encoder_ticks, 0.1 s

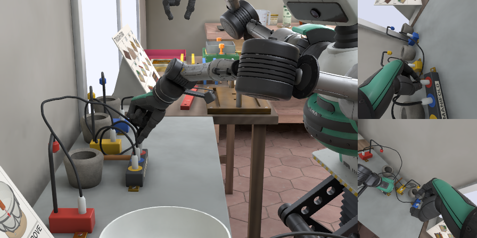R joints 130 65 -62 110 -86 110 -136, 412 -262 1223, 1 -1 -100, 100 2 1, 16, tips 15 25 124, 16 68 126, 6 44 74, -10 41 66, -21 39 60. L joints 118 10 -106 93 73 -41 11, 529 -154 928, 43 8 -90, -22 98 -1, 0, tips 13 -42 125, 16 -59 126, 7 -44 68, -10 -41 61, -21 -40 55. Torso joints 188. Base. Camera 615 994 1343, -15 -94 -30, -99 16 -1
3522,2787,1342,3303,1067,3297,504,16,15,25,124,16,68,126,6,44,74,-10,41,66,-21,39,60,3389,2160,841,3105,2880,1578,2173,0,13,-42,125,16,-59,126,7,-44,68,-10,-41,61,-21,-40,55,188,0,0,2048

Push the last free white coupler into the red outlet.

3523,2785,1342,3299,1065,3298,502,15,15,25,124,15,68,125,6,44,75,-10,40,65,-21,39,60,3379,2156,832,3101,2878,1580,2172,0,17,-59,118,19,-40,119,7,-44,67,-10,-42,60,-21,-40,54,187,0,0,2048
